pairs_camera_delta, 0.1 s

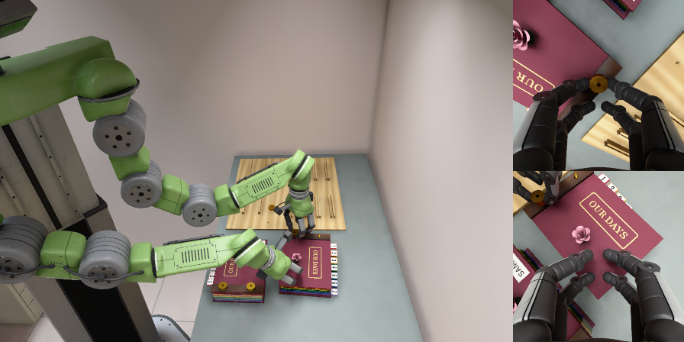R 97 286 1039, 49 42 77, 66 39 -64, 12, tips 18 -14 146, 18 14 147, -18 14 147, -18 -13 147. L 139 191 1176, 7 82 58, -50 -47 73, 20, tips 19 18 147, 18 -18 147, -18 -11 146, -18 12 146. Base. Camera 904, -7 -82 -57

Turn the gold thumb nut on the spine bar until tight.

R: position x=-1 y=+4 z=+2 rotation rx=-0.1 ry=-0.2 rz=+0.2 grip=+1 thumb thumb_x=+0 thumb_y=+0 thumb_z=+0 index index_x=+0 index_y=+1 index_z=-1 middle middle_x=+0 middle_y=+0 middle_z=+0 ring ring_x=+0 ring_y=-1 ring_z=+1 | L: position x=+1 y=+1 z=-2 rotation rx=+0.6 ry=+5.5 rz=+3.4 grip=-18 thumb thumb_x=+0 thumb_y=-23 thumb_z=-11 index index_x=+0 index_y=+32 index_z=-16 middle middle_x=+0 middle_y=+26 middle_z=-15 ring ring_x=+0 ring_y=-26 ring_z=-15 | base forward=+0 left=+0 turn_left=+0.0
